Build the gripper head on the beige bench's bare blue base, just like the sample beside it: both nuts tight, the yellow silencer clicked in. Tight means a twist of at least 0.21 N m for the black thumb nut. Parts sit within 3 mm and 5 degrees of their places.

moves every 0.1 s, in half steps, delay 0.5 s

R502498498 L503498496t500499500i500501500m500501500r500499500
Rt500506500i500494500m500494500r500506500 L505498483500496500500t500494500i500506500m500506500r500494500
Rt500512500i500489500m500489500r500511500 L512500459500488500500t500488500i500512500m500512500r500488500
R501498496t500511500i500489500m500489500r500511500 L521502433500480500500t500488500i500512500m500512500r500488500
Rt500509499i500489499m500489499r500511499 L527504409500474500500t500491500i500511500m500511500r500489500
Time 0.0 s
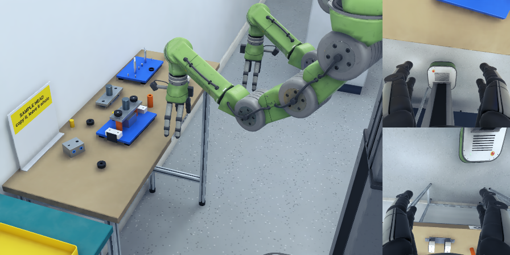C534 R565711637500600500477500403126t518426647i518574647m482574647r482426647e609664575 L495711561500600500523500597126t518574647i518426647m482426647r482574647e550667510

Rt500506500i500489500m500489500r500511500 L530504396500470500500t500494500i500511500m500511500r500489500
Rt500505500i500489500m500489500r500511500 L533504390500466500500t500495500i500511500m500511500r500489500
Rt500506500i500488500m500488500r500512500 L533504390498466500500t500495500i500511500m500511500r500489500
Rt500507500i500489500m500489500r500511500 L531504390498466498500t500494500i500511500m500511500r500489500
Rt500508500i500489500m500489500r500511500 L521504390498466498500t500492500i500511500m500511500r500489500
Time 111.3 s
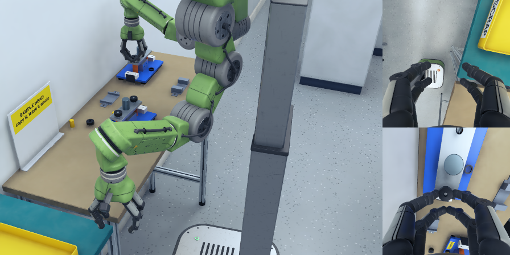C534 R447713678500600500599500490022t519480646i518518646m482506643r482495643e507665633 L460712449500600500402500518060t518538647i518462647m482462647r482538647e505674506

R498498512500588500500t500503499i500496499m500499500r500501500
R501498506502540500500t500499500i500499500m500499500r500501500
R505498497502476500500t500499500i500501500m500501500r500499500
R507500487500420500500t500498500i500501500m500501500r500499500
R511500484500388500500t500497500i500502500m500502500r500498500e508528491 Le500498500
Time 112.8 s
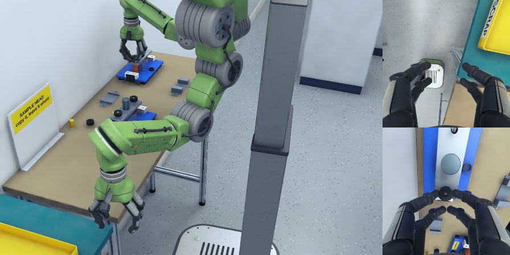C534 R447713678500600500599500486022t519480646i518519646m482506643r482494643e507665632 L460712449500600500402500518060t518538647i518462647m482462647r482538647e505674506

R493498517500620502500i500495498r500501500
R498498512500588500500t500501500i500497500m500499500r500501500
R501498506500542500500t500499500i500499500m500499500r500501500
Ri500501500m500501500r500500499
Rt500498500m500502500r500499500
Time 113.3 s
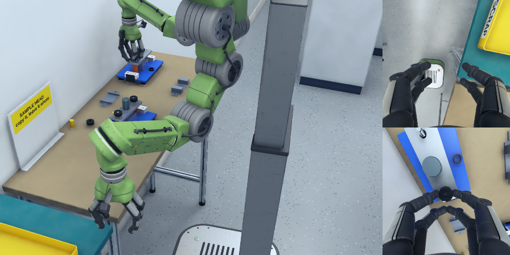C534 R444712679500600500571500429022t518480646i518519646m482507644r482494644e505661634 L460712449500600500402500518060t518538647i518462647m482462647r482538647e505674506

Rt500498500i500502500m500503500r500497500
Rt500496500i500503500m500504500r500496500
R500500500i500504500m500512501r500487501
Rt500499500i500502500m500512501r500486501
R502500498500498500500m500511501r500488502
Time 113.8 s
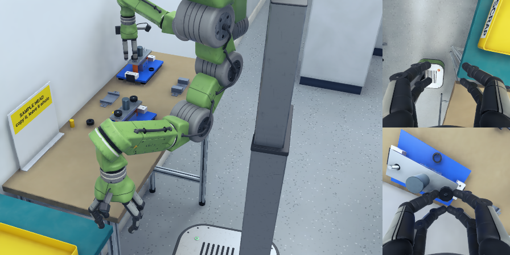C534 R443712682500600500516500401025t518479646i518521647m482508645r482493645e504658635 L460712449500600500402500518060t518538647i518462647m482462647r482538647e505674506

R505500493500462500500m500506501
R507500487500414500500
R509500483500386500500
R513498484500380500500t500501500i500498500m500499500r500502500
R518498489500378500500t500505500i500495500m500495500r500505500
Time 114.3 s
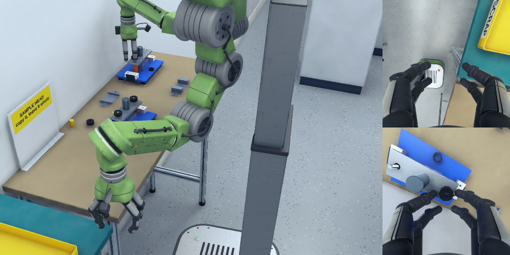C534 R443713682500600500517500401033t518475646i518524647m482519646r482481646e504658635 L460712449500600500402500518060t518538647i518462647m482462647r482538647e505674506

R520500493500380500500i500495500
R515500497500416500500t500505500i500495500m500495500r500504500
R507500497500466500500t500502499i500496499m500498499r500503499
R498500502500532500500t500507497i500489496m500491496r500510496
R489500504500586500500t500510496i500486494m500488495r500513495e489490506
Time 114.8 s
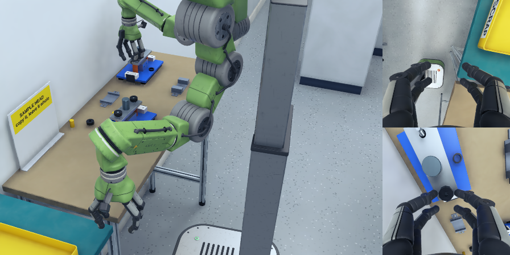C534 R445713679500600500584500445031t518476647i518523647m482523646r482478647e506661633 L460712449500600500402500518060t518538647i518462647m482462647r482538647e505674506

R486498508500614500500t500508497i500489496m500492497r500508497e486484510
R486498512500620500500t500509497i500488495m500495498r500505498e486480510 Le498504498
R489498514500622500500t500510497i500486495m500496499r500503499e488478510
R493498515500620500500t500509497i500486495r500503498
R498498512500584502500t500503499i500494499m500499500r500501500
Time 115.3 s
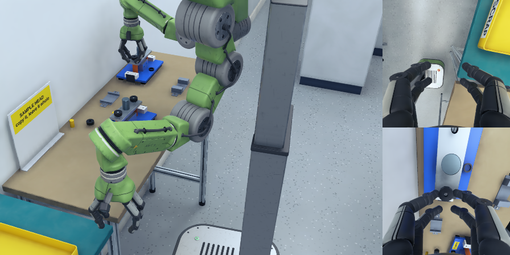C534 R446713678500600500596500473024t518480646i518519646m482514644r482487645e507664633 L460712449500600500402500518060t518538647i518462647m482462647r482538647e505674506

Rt500499500i500501500m500502500r500499500
R503498494500470500500t500498500i500501500m500503500r500498501
R507498487500414500500t500498500i500501499m500503500r500497500
R511500484500384500500t500497500i500502500m500504501r500496501
R515500486502378500500t500501500i500499500m500508504r500491504
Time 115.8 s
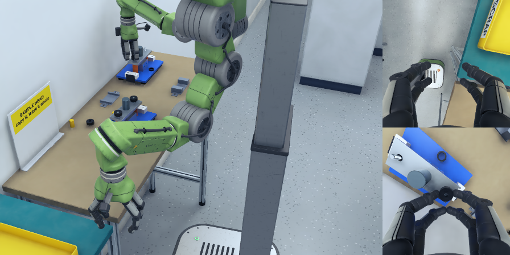C534 R443713682500600500524500403023t518481646i518520646m482507642r482493642e504659635 L460712449500600500402500518060t518538647i518462647m482462647r482538647e505674506

R516498489502378500500t500504500i500496500m500507504
R518498491500382500500
R515500495498418500500t500504500i500496500
Rt500503499i500494498m500495499r500506498
R498500502500530500500t500509497i500487495m500487495r500514495
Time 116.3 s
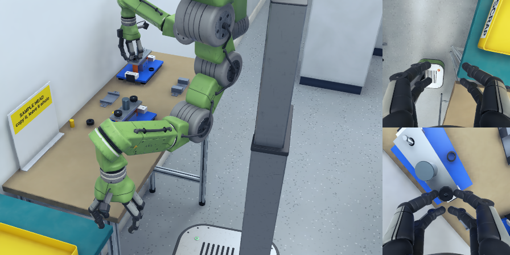C534 R444713679500600500570500429029t518477646i518522646m482511643r482490643e505661634 L460712449500600500402500518060t518538647i518462647m482462647r482538647e505674506

R489500504500584500500t500513494i500481492m500482492r500519492
R486500508500614500500t500512495i500483493m500486494r500514494
R488498512500622500500t500513496i500483494m500492497r500508497
R489498514500622500500t500512496m500493498
R493498517500620500500t500510497i500486495m500494498r500506498
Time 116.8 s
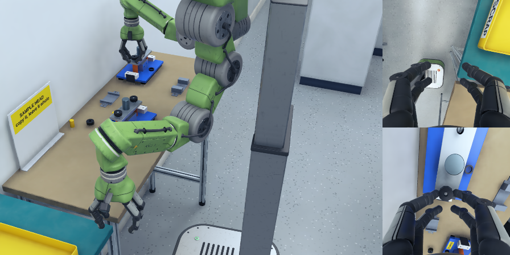C534 R447713678500600500599500488023t518480647i518519646m482515646r482486646e507664633 L460712449500600500402500518060t518538647i518462647m482462647r482538647e505674506

R498498512500584500500t500504499i500494499m500497499r500503499
Rt500499500i500500499m500500499r500500499
R505498495500470500500t500499500i500501500m500501500r500499500
R507500487500416500500t500498499i500501499m500502499r500498499
R511500484500386500500t500498500i500501500m500502500r500498500e508530489 Le500498500
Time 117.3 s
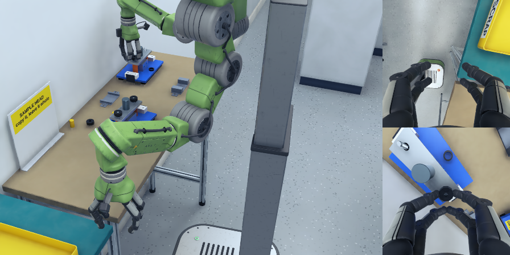C534 R443713681500600500543500410021t518481646i518519646m482507643r482495643e505659634 L460712449500600500402500518060t518538647i518462647m482462647r482538647e505674506

R513498486500378502500t501500501m500509504r500490504
R516498489500378500500t501505499i500494499m500502502r500497502
R520498493500380500500t500510497i500486496m500493498r500506498
R515500495500416500500t500514495i500480493m500482493r500519493
Rr500516493
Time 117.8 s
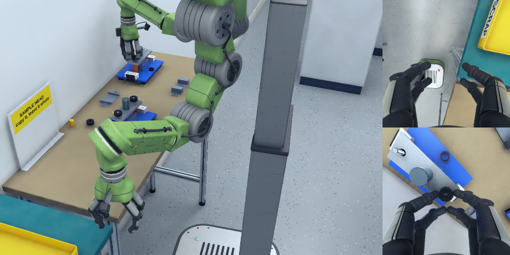C534 R443713680500600500552500415027t518478646i518522646m482508643r482493643e504659635 L460712449500600500402500518060t518538647i518462647m482462647r482538647e505674506

R498500502500530500500i500483494m500490496r500511496
R489500504500584500500t500511496i500486495m500493497r500508497
R486500508500614500500t500509497i500488496m500495498r500505498
R486500512500622500500t500507498i500490497m500497499r500503499
R489498514500622500500t500506498i500492497m500498499r500502499
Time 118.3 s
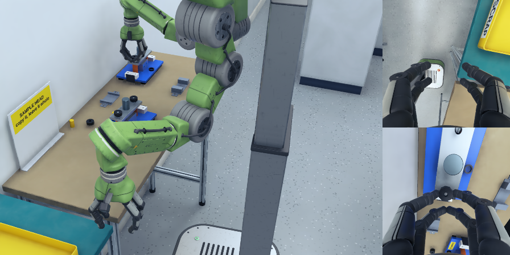C534 R447713678500600500599500489022t518481646i518519646m482506643r482495643e507665633 L460712449500600500402500518060t518538647i518462647m482462647r482538647e505674506

R493500517500620500500t500505499i500493498m500499500r500502500
R498500512500584502500t500502499i500497499r500501499
R501498504500538502500t500499500i500499500m500499500r500500499
R502500500i500501500m500500499r500499500
Rt500498500m500502500r500498500
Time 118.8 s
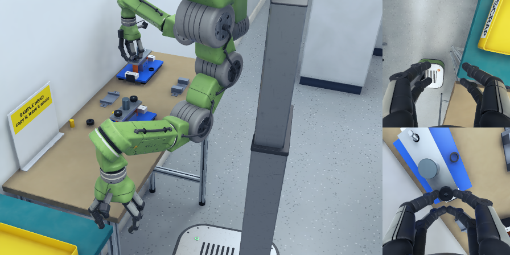C534 R444713680500600500561500421022t518481646i518519646m482507644r482494644e505661634 L460712449500600500402500518060t518538647i518462647m482462647r482538647e505674506

Rt500498500i500502500m500503500r500498500
Rt500495500i500504500m500506500r500495500
Rt500497500i500505500m500512502r500487502
Rt500499500i500503500m500512502r500487502
R502498498500488500500i500500501m500510502r500489502
R506498491500446500500i500498500
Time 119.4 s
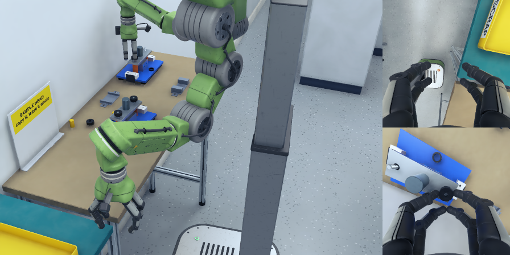C534 R443713682500600500516500401026t518479646i518521646m482508644r482493644e504658635 L460712449500600500402500518060t518538647i518462647m482462647r482538647e505674506

R509498485502404500500m500503501r500497501
R511500484502384500500i500499500
R515498486500380500500t500503500i500497500m500498500r500502500
R518500489500378500500t500505500i500495500m500495500r500505500
R517498495500388500500
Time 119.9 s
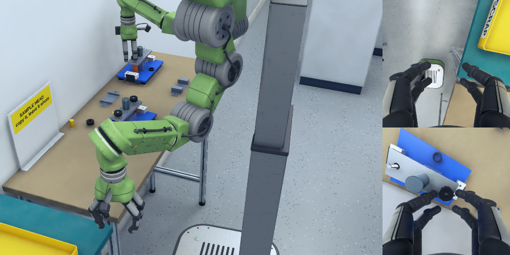C534 R443713682500600500519500402034t518476646i518525646m482521646r482480646e504658635 L460712449500600500402500518060t518538647i518462647m482462647r482538647e505674506

R513500496500430500500t500502500i500495500m500495500r500504500
R504500499500484500500t500504498i500495498m500496498r500504498
R494500501500550500500t500509497i500488496m500489496r500511496
R487498506500596500500t500514495i500481493m500483493r500517493
R486498510500618500500i500481492m500486494
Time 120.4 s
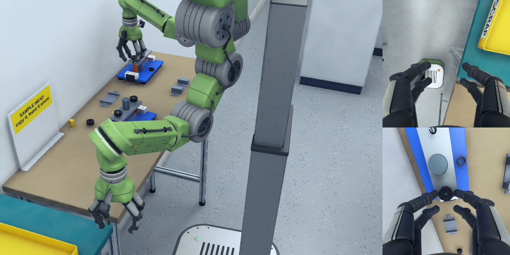C534 R445713678500600500592501461028t518478646i518522647m482522646r482479646e507663633 L460712449500600500402500518060t518538647i518462647m482462647r482538647e505674506

R488498512500622500500t500515495i500480492m500490496r500510496e486480512
R491498515500622500500r500506498e488484512
R495498515500610500500t500510497i500486496m500496499r500504499
R498498510500570500500t500503499i500496499m500499500r500501500
R502498502500516502500t500499500i500501500m500501500r500499500
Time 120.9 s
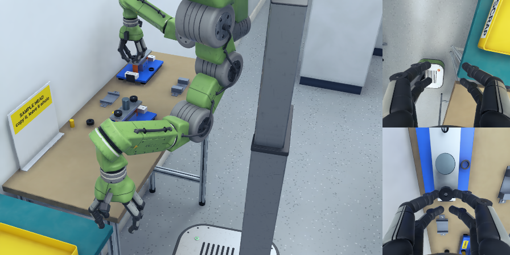C534 R445713679500600500591500458022t518481646i518519646m482510643r482490643e506663633 L460712449500600500402500518060t518538647i518462647m482462647r482538647e505674506

R505498493500452502500t500498500m500501500
R509500485500404500500t500498499i500501499m500502499r500498499
R511500484500382500500t500497500i500502500m500503500r500497500
R515498486500378500500t500503500i500499500m500509504r500491504
R518498489500378500500t500504499i500494499m500503503r500496503
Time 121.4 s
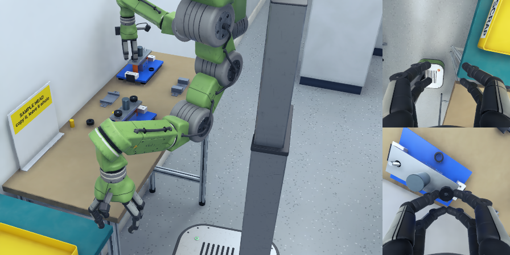C534 R443713682501600500519500402023t518481646i518520647m482506642r482494642e504658635 L460712449500600500402500518060t518538647i518462647m482462647r482538647e505674506

R518500493500390500500t500509497i500486496m500494499r500506499
R511500496500432500500t500512496i500481493m500484494r500516494
R504500499500484500500t500512496i500482493m500485494r500515494
R496500501500548500500t500513496i500481493m500489496r500511496
R487498504500596500500i500482494m500491497r500509497
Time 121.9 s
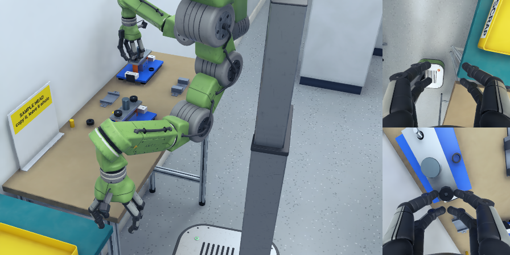C534 R445713679500600500581500442028t518478646i518522647m482511643r482490643e506662633 L460712449500600500402500518060t518538647i518462647m482462647r482538647e505674506

R486498510500618500500t500511496i500484494m500493497r500507497
R488500512500622500500t501510497i500486496m500494498r500506498
R491498515500622500500t501507498i500489496m500497499r500503499
R493498515500610500500t500505499i500493498m500499500r500501500
R498500510500570502500t500502499i500498499
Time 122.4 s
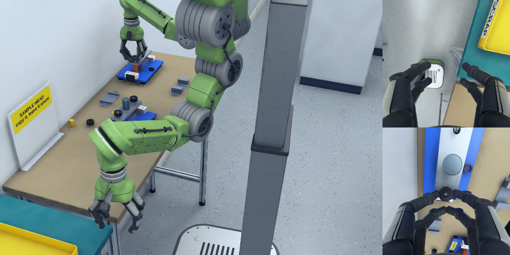C534 R446713678500600500597500476021t518481646i518518646m482506643r482494643e507664633 L460712449500600500402500518060t518538647i518462647m482462647r482538647e505674506

R502500502502516502500t499500500i500501500m500500499r500500499
R505500493502452500500t500499500m500501500r500499500
R507500485500404500500t500498500i500501500m500502500r500498500
R511500484500382500500t500497500i500501500m500502500r500498500e508528491 Le500498500
R515498486500378500500t500502499i500497499m500503502r500497502
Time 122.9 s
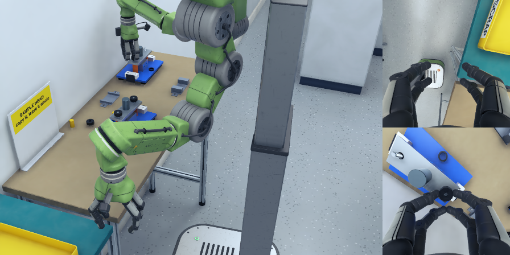C534 R443713681501600500528500404022t518481646i518519646m482506644r482494644e504658635 L460712449500600500402500518060t518538647i518462647m482462647r482538647e505674506

R518500489500378500500t500507498i500491497m500501500r500499500
R518498493500388500500t500512497i500484495m500493497r500507497
R513500496500430500500t500514496i500480493m500483493r500516493
R506500501500484500500i500482493m500486494r500514494
R495500503500548500500t500512496i500484494m500490496r500510496
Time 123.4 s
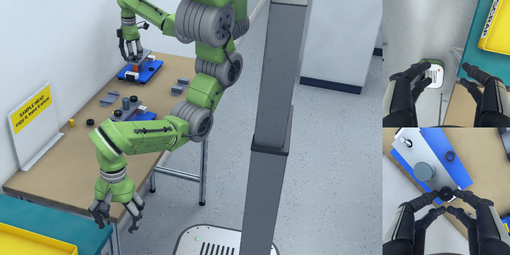C534 R444713680500600500567500425028t518478647i518522647m482508644r482492644e505661634 L460712449500600500402500518060t518538647i518462647m482462647r482538647e505674506

R489498506500596500500t500509497i500488496m500494498r500507498
R486498510500620500500t500507498i500491497m500497499r500504499
R488500512498622500500t500505498i500493498m500499500r500501500
R491500515500622500500t501504499i500495499m500501500r500499500
R495500515500612500500t500502499i500497499
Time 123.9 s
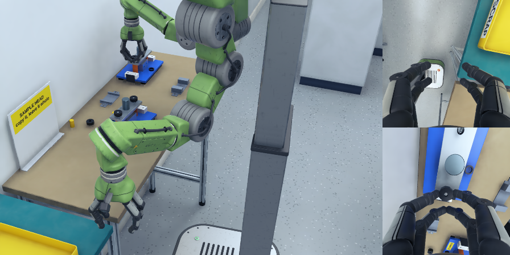C534 R447713678499600500599501488022t518481646i518519646m482505643r482494643e507665632 L460712449500600500402500518060t518538647i518462647m482462647r482538647e505674506

R498498510500570500500t500501500i500499500
Rt500499500i500500499
R502500500500504502500t500499500i500501500m500501500r500499500
Rt500498500i500502500
Rt500497500i500502500m500503500r500497500
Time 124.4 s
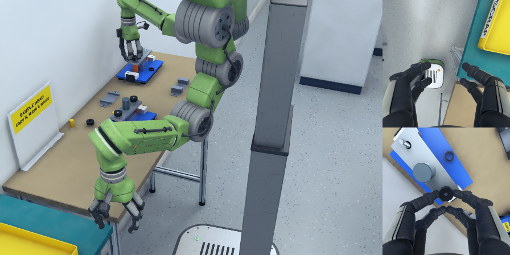C534 R443713681500600500546500411023t518481646i518520646m482507644r482493644e504659635 L460712449500600500402500518060t518538647i518462647m482462647r482538647e505674506

Rt500495500i500505500m500508501r500492501
Rt500497500i500504500m500513502r500487502
Rt500499500i500502500m500512502r500488502
R503498496500478500500i500499500m500509501r500491501
R506498489502434500500
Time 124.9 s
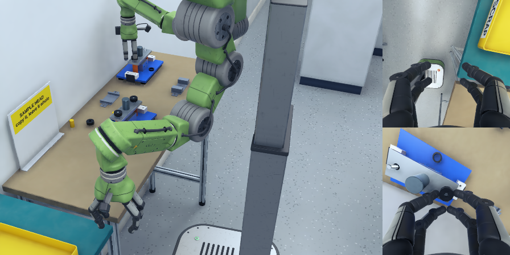C534 R443713682500600500517500401026t518479647i518522646m482508644r482492644e504657635 L460712449500600500402500518060t518538647i518462647m482462647r482538647e505674506

R509498483502396500500
R513498484500380500500
R515500486500378498500t501505500i500496500m500496500r500504500
R518500491500378500500
R515500495500400500500t500505500i500496500
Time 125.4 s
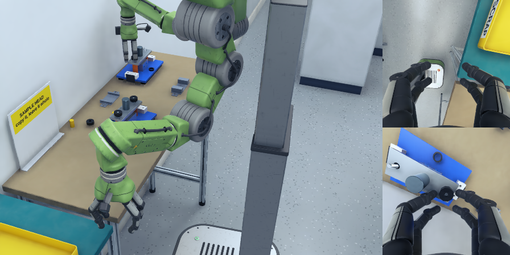C534 R443713682500600500522500402034t518476647i518525646m482521646r482479646e504658635 L460712449500600500402500518060t518538647i518462647m482462647r482538647e505674506

R511500498500446500500t500501500i500499500m500496500r500504500
R502500500500504500500t500505498i500494498m500494498r500505498
R493498503500564500500t500510496i500486495m500488495r500512495
R487498506500604500500t500515494i500481493m500483493r500517493
R486498510500620500500r500513495
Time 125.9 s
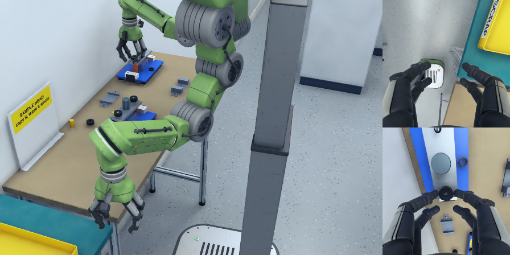C534 R446713678500600500594500467027t519479647i518522646m482521646r482479646e507663633 L460712449500600500402500518060t518538647i518462647m482462647r482538647e505674506

R490498512500622500500t500515495i500481493r500509497
R493496515500622500500r500506498
R495496513500602500500t500508498i500489497m500497499r500503499
R499498508500556500500t500501500i500499500m500499500r500500499
R502498498500496502500t500499500i500501500m500501500r500499500
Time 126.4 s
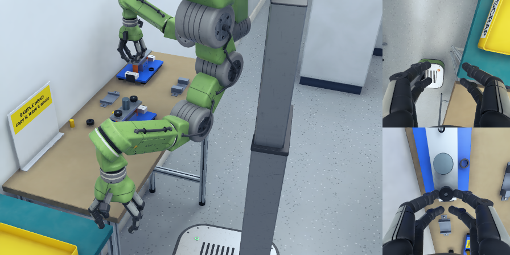C534 R445713679500600500588500452023t519481646i518520646m482509642r482491642e506662633 L460712449500600500402500518060t518538647i518462647m482462647r482538647e505674506

R506498489500436502500t500498500i500501500m500502500r500498500
R509498483500396500500t500498499i500501499m500502500r500498500
R513500484502380500500t500497499i500502500m500503500r500497500
R517500487500378500500t500504500i500496501m500509505r500491505
R518500491500378500500t500504501i500497501
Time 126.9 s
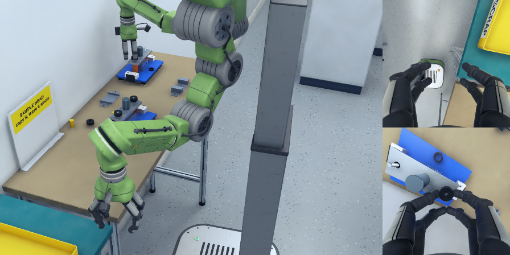C534 R443713682501600500518500402024t518481647i518520646m482506642r482493642e504657635 L460712449500600500402500518060t518538647i518462647m482462647r482538647e505674506

R515500495500400500500i500496501r500494504
R511500498500444500500t500501499i500496499m500499500r500501500
R502498500500504500500t500506497i500489496m500490497r500509497
R493500503500564500500t500509496i500486494m500487495r500513495
R487498506500606500500r500510496
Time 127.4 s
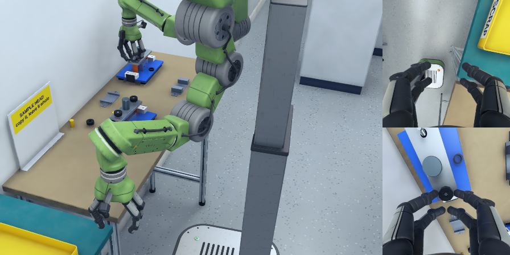C534 R445713679500600500585500447028t518478646i518522646m482510643r482489643e506661633 L460712449500600500402500518060t518538647i518462647m482462647r482538647e505674506

R486498510500620500500t500510497i500487496r500507498
R487498514500622500500i500488496m500497499r500503499
R491498517500622500500t500509497
R495498513500600500500t500504499i500493498m500498500r500501500
R499498508502556500500t500499500i500499500m500499500r500500499
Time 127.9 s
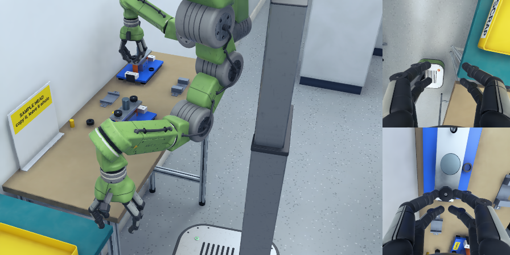C534 R446713678500600500596500471022t518480646i518519646m482509644r482490644e507662632 L460712449500600500402500518060t518538647i518462647m482462647r482538647e505674506

R502498498502496502500t500499500i500501500m500501500r500499500
R506498489500434502500t500498500m500502500r500498500
R511498486500396500500t500498500i500501500m500503500r500498500
R513500484500380498500t500497500i500502499m500503500r500497500
R515500486500378500500t500503499i500495499m500502502r500497502
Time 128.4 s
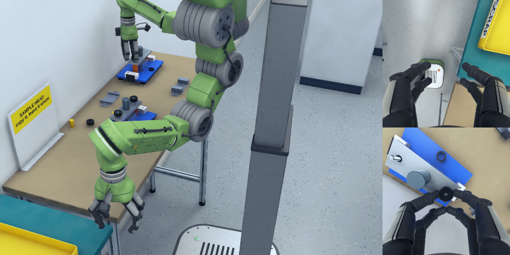C534 R443713682501600500525500403022t518481646i518519647m482507643r482493643e504656635 L460712449500600500402500518060t518538647i518462647m482462647r482538647e505674506

R518500491500378500500t500509498i500488497m500498500r500503500
R517500495500400500500t500514496i500481494m500490496r500510497
R511498498500444500500t500514495i500479492m500484493r500515494
R502500502500504500500t500512495i500482493m500488495r500511495
R493500505500566500500t500510496i500485494m500492497r500507497
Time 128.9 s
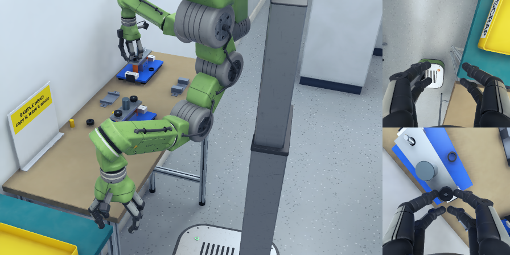C534 R444713680500600501571500430028t518478647i518522647m482509644r482491643e506659633 L460712449500600500402500518060t518538647i518462647m482462647r482538647e505674506

R487498506500606500500t500508498i500487496m500495499r500504499
R486498510500620500500t500507498i500489496m500497499r500503499
R489498514500622500500i500490497m500497499r500502499
R493498517500622500500t500506498i500492497m500499499r500501499
R495498515500600500500t500503499i500495499m500499500r500501500
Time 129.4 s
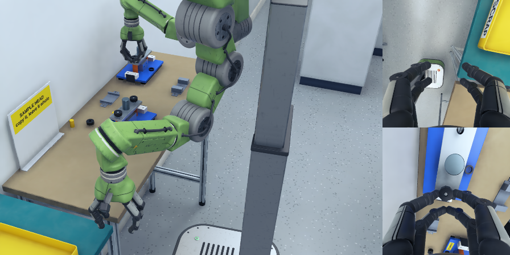C534 R447713678500600500599500486022t518481646i518519646m482505643r482494643e508663632 L460712449500600500402500518060t518538647i518462647m482462647r482538647e505674506

R499498508500556502500t501500500i500499500m500499500r500501500
R502498502t500499500i500500499m500501500r500499500
Rt500498500i500501500m500501500
Rt500498500i500501500m500502500r500498500
Rt500497500i500502500m500503500r500497500
